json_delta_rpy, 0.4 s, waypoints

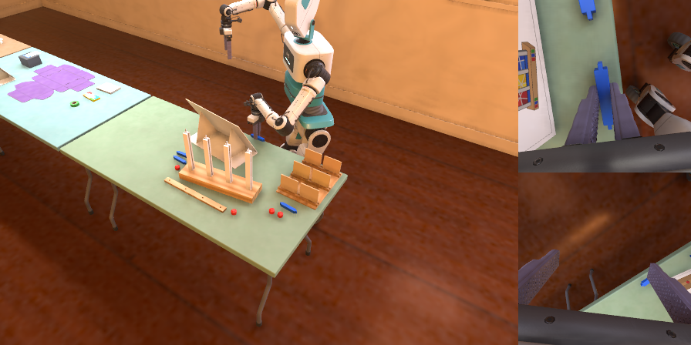R 429 -401 364, 0 0 -100, 0 100 0, 128. L 339 82 34, 0 0 -100, -72 -69 0, 17. Base. Camera 694 1839 1334, -15 -73 -66, -98 20 1

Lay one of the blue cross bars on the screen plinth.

{"right": {"position": {"x": 0.0, "y": 0.0, "z": 0.3}}, "left": {"position": {"x": 0.2, "y": 0.3, "z": 160.4}, "rotation": {"roll": 0.1, "pitch": 0.0, "yaw": 0.0}, "grip": 0.00}, "base": {"forward": -0.1, "left": 0.0, "turn_left": 0.0}}
